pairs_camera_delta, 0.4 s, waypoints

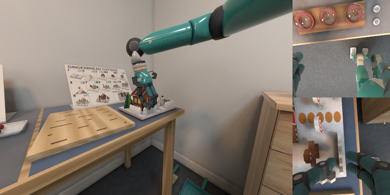R 8 33 433, 21 95 24, 66 4 -75, 16, tips 0 -17 146, 12 16 146, -12 16 146. L -416 -115 -78, 0 98 18, 83 -10 55, 126, tips 0 75 145, 12 -74 147, -12 -74 147. Base. Head -34 10. Camera 170, 0 -98 -18

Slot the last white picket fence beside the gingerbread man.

R: position x=+0 y=-12 z=-2 grip=-1 thumb thumb_x=+0 thumb_y=+0 thumb_z=+0 index index_x=+0 index_y=+0 index_z=+0 middle middle_x=+0 middle_y=+0 middle_z=+0 | base forward=+0 left=+0 turn_left=+0.0 | head pan=-0.1 tilt=+0.1
